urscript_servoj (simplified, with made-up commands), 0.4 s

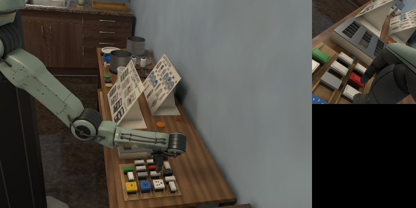R joints -48 42 51 37 -104 -102, 382 510 80, -3 0 -100, -92 40 2, 13, tips 20 33 149, 21 78 150, 8 53 90, -13 48 80. Torso joints 627. Base. Camera 1085 -116 927, -67 55 -49, 58 81 12
servoj([-0.8407, 0.7317, 0.8937, 0.6512, -1.8178, -1.7864])
rq_move(226)
set_thumb([0.020, 0.033, 0.149])
set_index([0.021, 0.078, 0.150])
set_middle([0.008, 0.053, 0.090])
set_ring([-0.013, 0.048, 0.080])
set_torso([0.627])
set_base([0.000, 0.000, 0.0000])

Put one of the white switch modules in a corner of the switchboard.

servoj([-0.8424, 0.7468, 0.8348, 0.6401, -1.7959, -1.8416])
rq_move(225)
set_index([0.021, 0.079, 0.150])
set_ring([-0.013, 0.049, 0.080])
